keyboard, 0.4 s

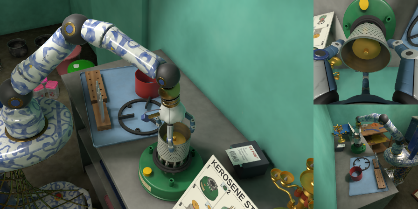R 93 828 752, 15 99 -3, 20 0 98, 107, tips 0 -62 147, 54 31 147, -53 30 147. Base. Camera 1052, 3 68 74, 100 -4 0

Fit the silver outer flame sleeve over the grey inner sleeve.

> f26 x15
